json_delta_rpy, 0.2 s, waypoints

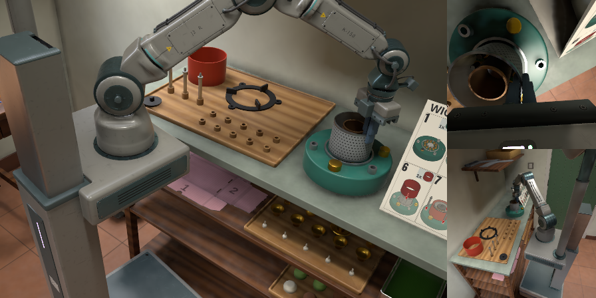R 505 -440 153, 0 0 -100, -36 -93 0, 3. Base. Camera -450 -823 786, 59 55 -59, 71 -71 4

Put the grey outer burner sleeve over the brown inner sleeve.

{"arm": {"position": {"x": -0.1, "y": 0.0, "z": -4.7}, "rotation": {"roll": 0.1, "pitch": -0.1, "yaw": 0.0}, "grip": 0.00}}
